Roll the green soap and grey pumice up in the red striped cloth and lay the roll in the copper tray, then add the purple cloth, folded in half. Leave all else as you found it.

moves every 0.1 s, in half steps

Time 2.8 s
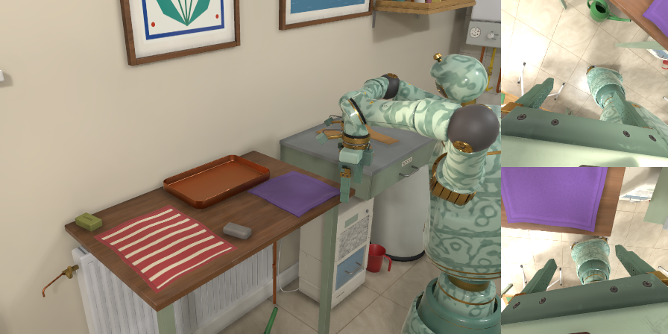C525 R578669608500600500547501588110e623615664 L563646515501600499546500589110e605580458

hold
hold
L497500495503496501500
L492500488507492501500
R502498499 L485502483512486501500e503532468
R502498499 L480508476516482501500e500546458
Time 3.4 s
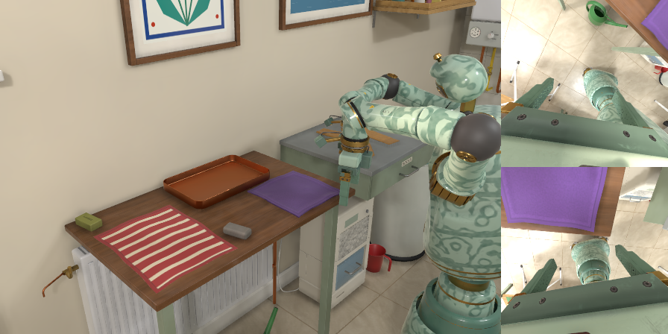C525 R579669608500600500547501588110e623615664 L560646513500600505539495592110e606584455

L477514473518478500500e501558451
L474520472522476499500e499570450
L470530479523476498500e492584449
L467538487525476497500e480594456
L467548500525478493500e470604463
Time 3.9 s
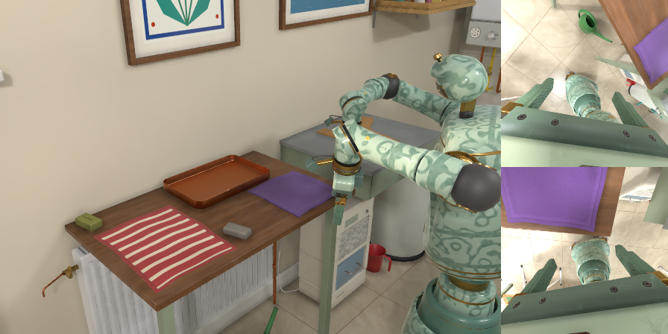C525 R578669608500600500547501588110e623615664 L553654508499596527518474595110e604604442

L466556518524482491500e456610476
L468560539522488490500e440610495
L469560561517494490500e428602511
L471556580513500490500e415588531
Re498500501 L474548596506504493500e408574549
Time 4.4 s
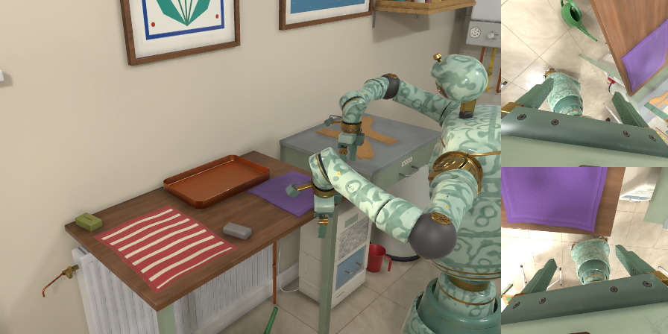C525 R578669608500600500547500588110e623615664 L544669522506590542509457590110e587631442

L481542606498508496500e404554565
L486530612492510502500e406528577
L489522609488512508500e411506588
L490514602484512514500e422486589
L493506589480510518500e434466590
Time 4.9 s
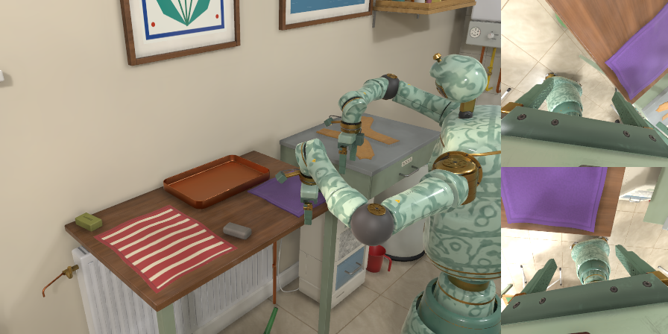C525 R578669608500600500547500588110e623615664 L541677551505595532520468593110e563637463

L492498577477508522500e446454587
L488494563479508525500e458450581
L483492550480506527500e471448571
L484488536481504526500e481448564
L486486526484502523500e490452549
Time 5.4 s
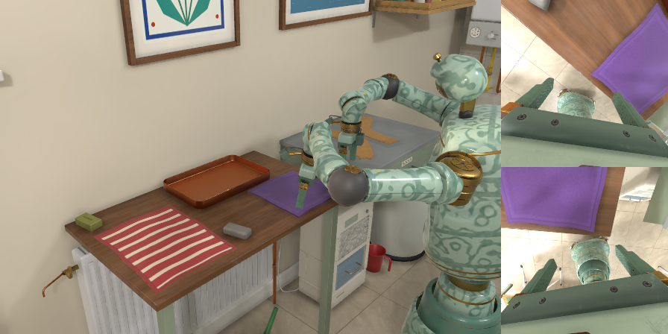C525 R578669608500600500547500588110e623615664 L537675564484598513530492595110e553624484

L487488519489500518500e494462540
L488490512492500515500e498468529
L494494507495500509500
L499496503
hold
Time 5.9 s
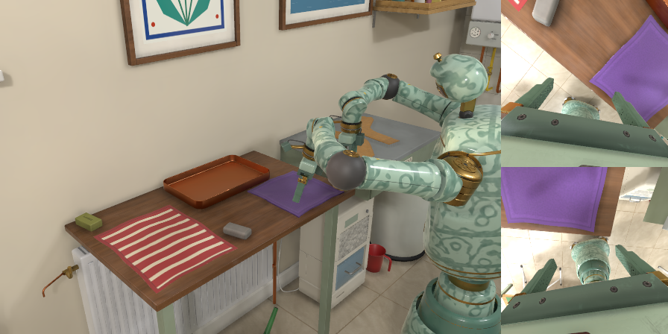C525 R578669608500600500547500588110e623615664 L534673567476597508530500595110e553617491

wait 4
L502498499
hold
hold
L502498499
hold
hold
R502498499 L502498499
Re500500500 L502496499e498500501
R502496499e498504501 Le498506501
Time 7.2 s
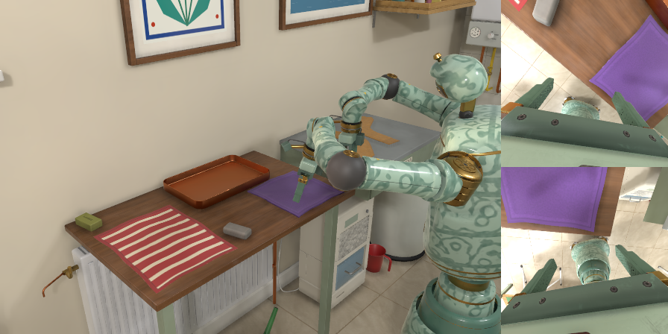C525 R579669608500600500547501588110e623615664 L535673567476597508530500595110e553617490

Re496508502 Le496510500
Re495512503 Le496514500
Re493516503 L502498499e494516501
Re493516503 Le494518501
Re493516503 Le495518503
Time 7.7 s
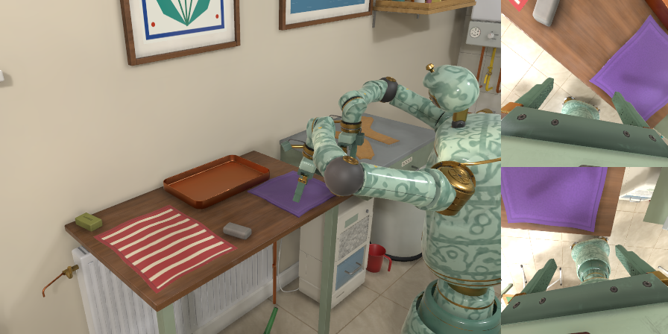C525 R578669608500600500547501588110e622618665 L535673567476597508530499595110e551621490

Re493518503 Le496518500
Re493518503 Le495520503
R500500500e492518502 Le495520503
Re494516501 L502500499e495516504
R502502499e494514501 L502502499498502501500e496514502
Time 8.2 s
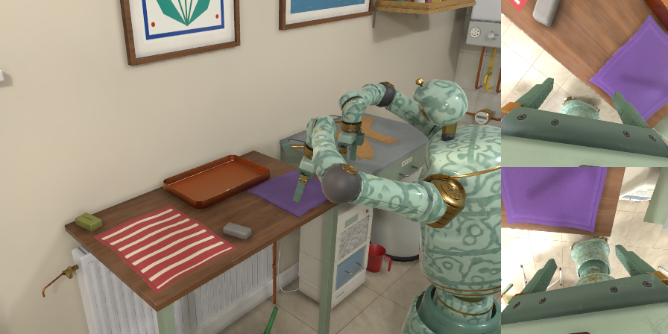C525 R578669608500600499547501588110e620623666 L535673567476597508530500595110e550626490

Re496510500 Le496512502
L500500500500500500500
hold
hold
hold
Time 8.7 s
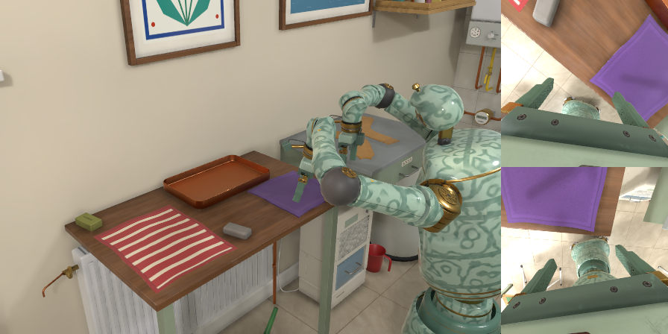C525 R579669607499600500547501588110e620624666 L535673567475597508530500595110e550628491

hold
L503500501
hold
B501502499
B502506498
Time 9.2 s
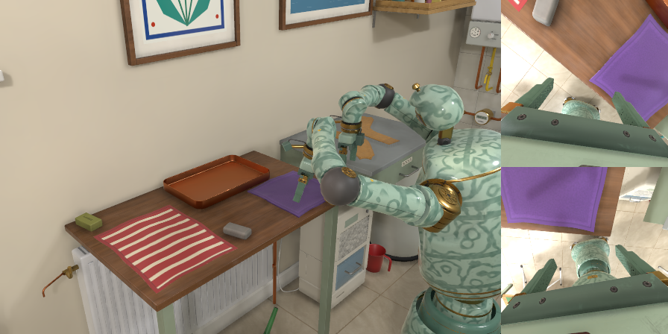C525 R578669608500600499547501588110e620624666 L535673567475597508530500595110e549628491

L499500498 B504512497
B506517496
B508523494
B510527493
B512532491
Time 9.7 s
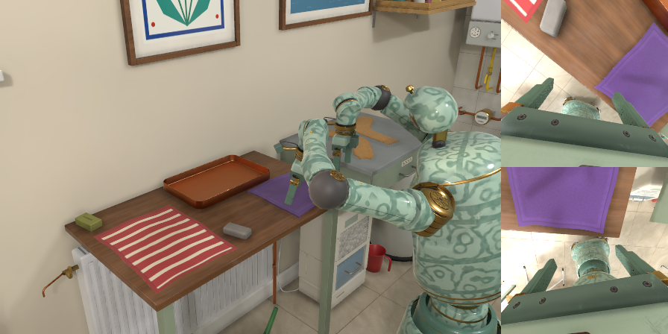C525 R572669602500600499549501587110e614624660 L527673562476597508532500595110e541628486

B513537490
B514542489
B516546488
B518550486
B520553485
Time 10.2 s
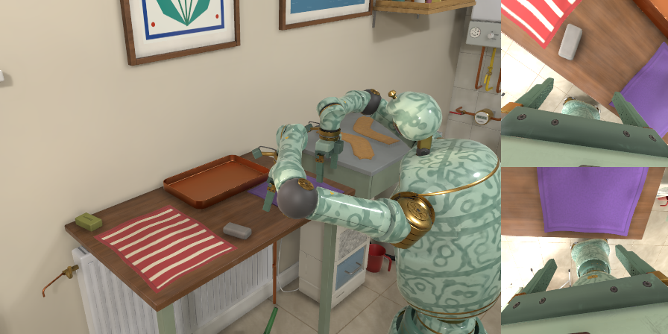C525 R556669590499600499552501585110e601624646 L510673552476597509536500593110e520628475

B521556485
B521559485
B522561484
B523564483
B524565482
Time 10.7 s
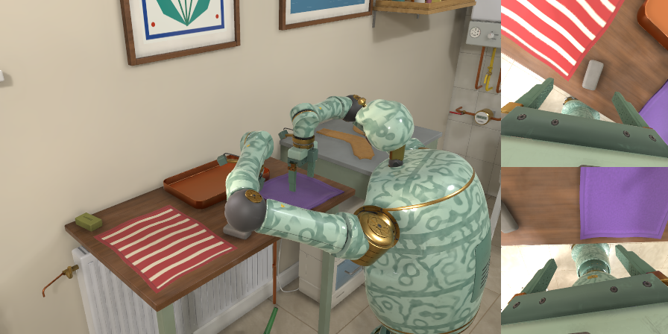C525 R533669575499600500557501582110e581624628 L485673540477597511541500591110e491628462

B524566482
B524567482
B524567482
B525568481
B525567482
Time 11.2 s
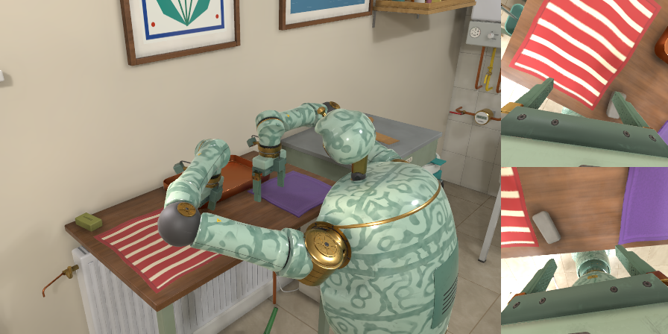C525 R507669559500600500563501578110e558624609 L456673527477597512547500588110e457628450

B525567482
B524565483
B523563483
B522561484
B521558484
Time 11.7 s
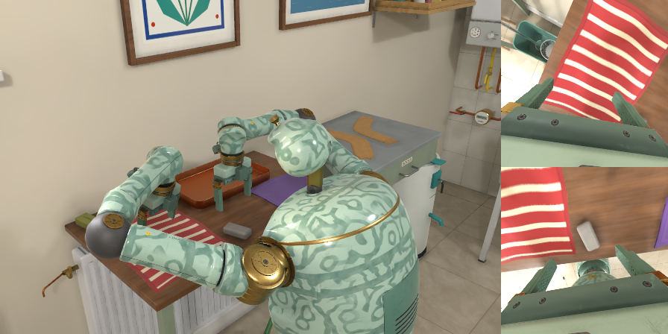C525 R483669547500600500567501574110e535624593 L431673518478597514552500585110e424628440

B520555485
B518551486
B517548487
B516544488
B514540490
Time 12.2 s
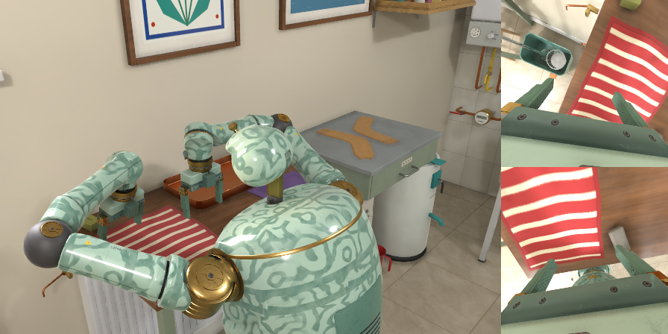C525 R459669537500600500571501570110e516624581 L405673511479597515557500582110e397628434

B512535491
B511530492
B509525493
B507520494
B505515496
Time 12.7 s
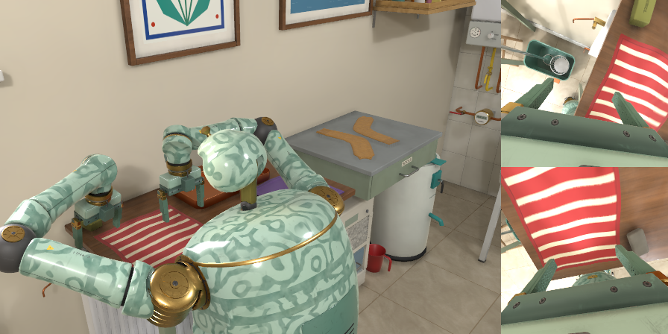C525 R447669532500600500573501568110e505624574 L392673508480597515560500580110e382628431

B503510498
hold
hold
hold
hold
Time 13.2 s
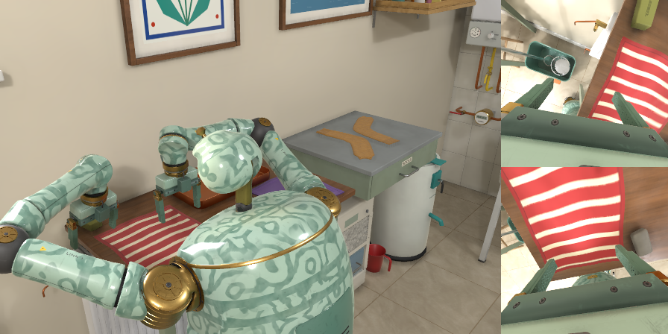C525 R445669531499600500573501568110e503624573 L391673507479597515560500580110e380628430

hold
R513504505503526501497 L494502516502500504497
R526508512503552501494 L489504534504500505495
R533510518503564501500 L489508543505500506500
R533512518503564501497 L486508542505500506497
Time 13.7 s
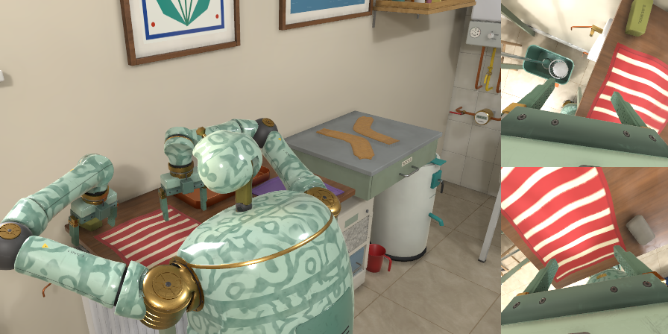C525 R449671533499600501590500543104e506626576 L388674513477596517560500580105e380629434

R532510516504564500500 L485506540505500506500
R531510514504566500497 L486506542505500506497
R531510514503564501500 L486506542506498508500
R532510516503564501497 L486506542506498508500
R532510516504564498500e518520516 L488506541505500506500
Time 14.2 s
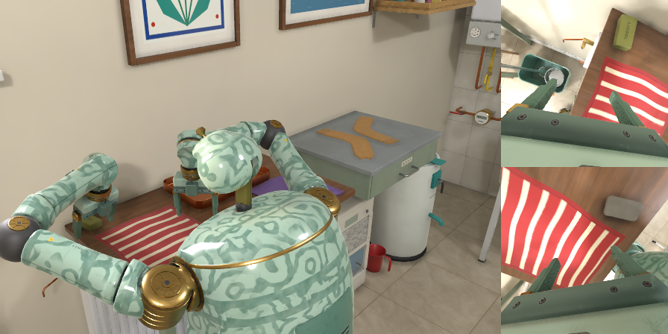C525 R457674538500600504599500486095e513629580 L385676524471593521559500581099e380630443

R531510514504564498497 L485506540505500506495
R529512515504564498500 L485506540505500506500
R530510517504564498497 L488506541505500506497
R532510516503564496500 L488506541505500506500
R532510516503564496497 L486506542506500508500
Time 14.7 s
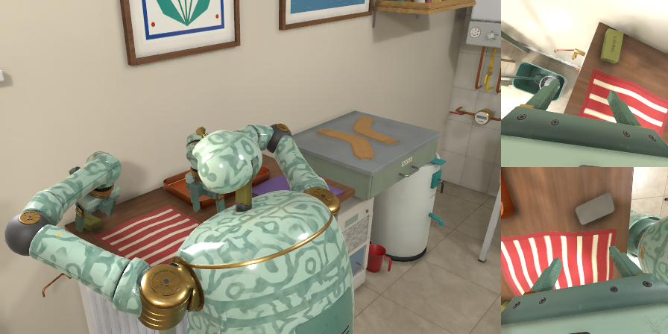C525 R464677542505600505578500437089e518634584 L381678534466591525559500581091e381633452

R531510514504564498500 L485506540506500508500
R531512514502564499497 L485506540505500506495
R531512514501564497500 L485506540505500506500
R532510516500564496497 L486506542505500506497
R532510516501564497500 L488506541506498508500
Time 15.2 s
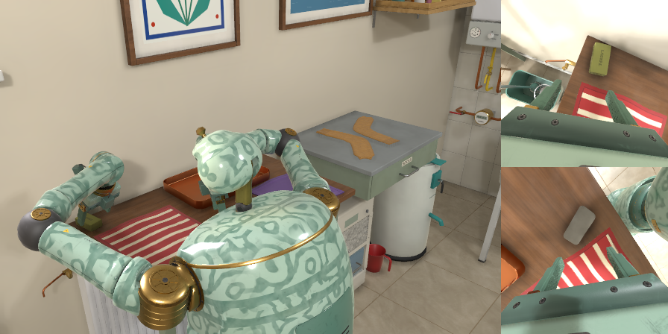C525 R473680546510599502524499403080e525639587 L377680546460587529559500581083e383636460

R532510516501564497497 L488506541506498508500
R531510514500564496500 L486506542505500506500
R529510515500564496497 L485506540505500506495
R531512514500564496500e536536510 L485506540505500506500
R528510513501560497500 L488504536505500506500
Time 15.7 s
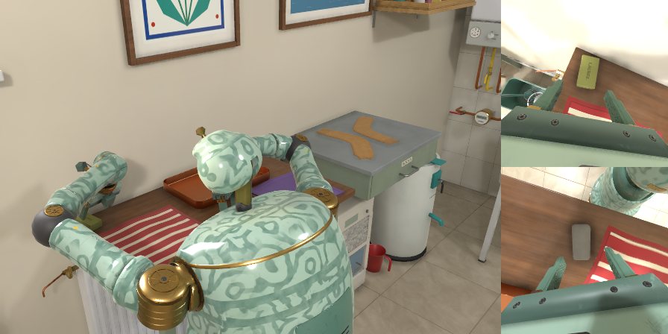C525 R481683551512599495466499406074e534646590 L373682557455583532558500581078e387639468

R518506509501538497500 L494504525504500505500
L497500508
hold
R501498497
hold
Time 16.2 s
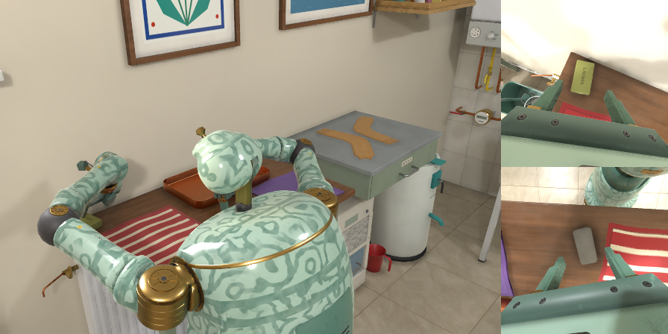C525 R484684552513599493450500413074e537648590 L372683560453582533558500581078e388640470

hold
hold
R502498499
R504498498
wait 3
R502516495 L489516505
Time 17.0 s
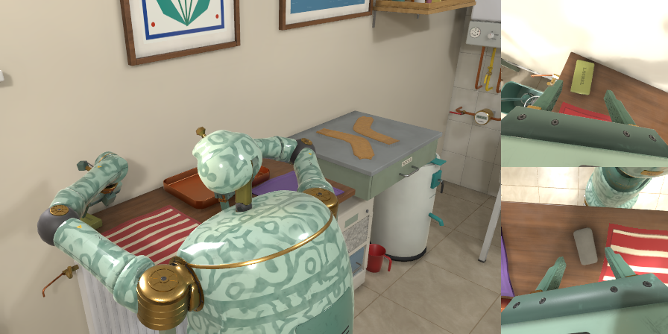C525 R484684552512599493451500413074e537648590 L372683560453582534558500581078e388640470

R504534494 L476534509
R504542494 L473544513500502500500
R504538494 L475538512
R506532495 L481532511
R505528496 L483528510
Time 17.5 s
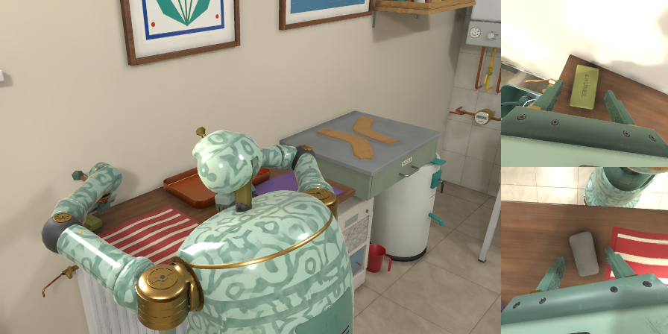C525 R485694550513599493451500413074e538654591 L365693564454582534559500581078e388647473

R503524496 L487524510
R502520499 L490518507
R504510498 L495510503
hold
hold
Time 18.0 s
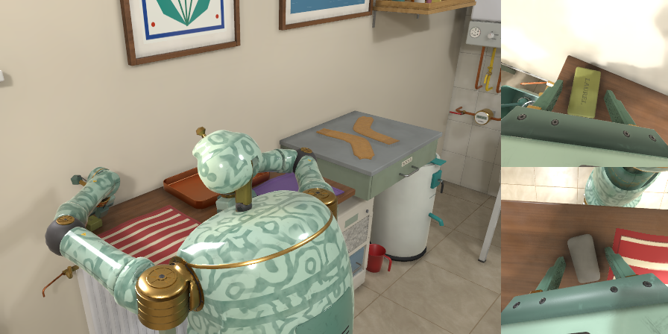C525 R486698550513599493451500413074e539657591 L363697565454582534559500581078e389650474

hold
R500500500500500500464 L500498500500500500463
hold
hold
hold
